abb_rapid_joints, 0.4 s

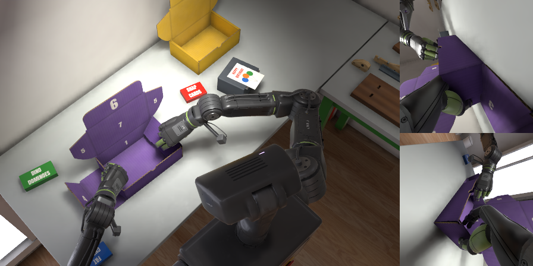R joints 58 52 -63 117 72 -52 -41, 473 -115 63, 50 2 -87, 0 100 2, 29, tips 15 26 124, 23 70 125, 6 70 125, -10 41 62, -22 39 56. L joints 43 50 -61 117 32 -34 -41, 520 105 41, 86 0 -51, 3 100 4, 0, tips 15 -39 124, 23 -52 125, 7 -52 125, -10 -43 56, -22 -41 51. Torso joints 281. Base. Camera -113 264 1234, 39 -35 -85, -66 -75 0
T_ROB_R: MoveAbsJ [58.1,52.4,-62.8,116.9,72.3,-52.2,-41.2], vmax, fine, tool0;
T_ROB_R: g_MoveTo 29.3;
T_ROB_R: Set_thumb [14.8,25.7,123.8];
T_ROB_R: Set_index [22.8,70.3,125.2];
T_ROB_R: Set_middle [6.2,69.7,124.5];
T_ROB_R: Set_ring [-9.6,40.5,62.4];
T_ROB_R: Set_little [-21.6,39.4,56.1];
T_ROB_L: MoveAbsJ [43.1,49.9,-61.5,117.2,32.2,-33.7,-41.0], vmax, fine, tool0;
T_ROB_L: g_MoveTo 0.0;
T_ROB_L: Set_thumb [15.2,-38.8,123.7];
T_ROB_L: Set_index [22.8,-52.4,125.2];
T_ROB_L: Set_middle [7.1,-51.6,125.1];
T_ROB_L: Set_ring [-10.0,-43.2,55.7];
T_ROB_L: Set_little [-21.8,-41.5,50.9];
Set_torso [281.4];
Set_base [0.0,0.0,0.0];

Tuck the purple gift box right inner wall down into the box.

T_ROB_R: MoveAbsJ [56.3,53.8,-62.6,116.3,73.1,-49.5,-43.2], vmax, fine, tool0;
T_ROB_R: g_MoveTo 18.6;
T_ROB_R: Set_thumb [15.0,32.0,122.7];
T_ROB_R: Set_index [22.9,65.5,124.3];
T_ROB_R: Set_middle [6.2,65.7,124.0];
T_ROB_R: Set_ring [-9.7,40.6,62.7];
T_ROB_R: Set_little [-21.4,39.4,55.9];
T_ROB_L: MoveAbsJ [41.2,49.8,-61.0,117.0,29.1,-32.4,-40.7], vmax, fine, tool0;
T_ROB_L: Set_thumb [18.1,-55.5,116.8];
T_ROB_L: Set_index [21.3,-45.4,122.3];
T_ROB_L: Set_middle [5.8,-44.4,121.0];
T_ROB_L: Set_ring [-10.1,-43.5,55.5];
T_ROB_L: Set_little [-21.1,-40.6,51.7];
Set_base [0.0,-0.1,0.0];
